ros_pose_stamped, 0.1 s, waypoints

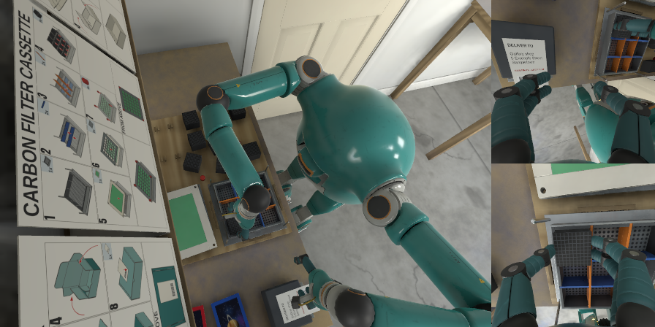R 448 77 63, 14 0 -99, -13 -99 -1, 49, tips 0 -34 145, 12 33 146, -12 33 146. L 368 297 186, -1 -33 -94, -14 -93 33, 67, tips 0 43 145, 12 -42 147, -12 -42 147. Base. Camera 608 233 1004, -27 -33 -91, -90 42 11
right_pose: {position: {x: 0.4476, y: 0.0770, z: 0.0631}, orientation: {x: -0.995, y: 0.068, z: -0.068, w: 0.002}}
right_gripper: {position: 0.0490}
right_thumb: {thumb_x: 0.0000, thumb_y: -0.0335, thumb_z: 0.1452}
right_index: {index_x: 0.0115, index_y: 0.0326, index_z: 0.1462}
right_middle: {middle_x: -0.0115, middle_y: 0.0325, middle_z: 0.1465}
left_pose: {position: {x: 0.3675, y: 0.2972, z: 0.1856}, orientation: {x: 0.984, y: -0.068, z: 0.008, w: 0.167}}
left_gripper: {position: 0.0673}
left_thumb: {thumb_x: 0.0000, thumb_y: 0.0428, thumb_z: 0.1454}
left_index: {index_x: 0.0115, index_y: -0.0416, index_z: 0.1465}
left_middle: {middle_x: -0.0115, middle_y: -0.0416, middle_z: 0.1465}
base: {forward: 0.0000, left: 0.0000, turn_left: 0.000}

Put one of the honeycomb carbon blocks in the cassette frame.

right_pose: {position: {x: 0.4474, y: 0.0770, z: 0.0628}, orientation: {x: -0.996, y: 0.068, z: -0.066, w: 0.002}}
right_gripper: {position: 0.0346}
right_thumb: {thumb_x: 0.0000, thumb_y: -0.0325, thumb_z: 0.1452}
right_index: {index_x: 0.0115, index_y: 0.0316, index_z: 0.1462}
right_middle: {middle_x: -0.0115, middle_y: 0.0315, middle_z: 0.1465}
left_pose: {position: {x: 0.3681, y: 0.2970, z: 0.1849}, orientation: {x: 0.984, y: -0.068, z: 0.003, w: 0.167}}
left_thumb: {thumb_x: 0.0000, thumb_y: 0.0425, thumb_z: 0.1458}
left_index: {index_x: 0.0115, index_y: -0.0419, index_z: 0.1469}
left_middle: {middle_x: -0.0115, middle_y: -0.0419, middle_z: 0.1469}
base: {forward: 0.0002, left: -0.0001, turn_left: 0.000}
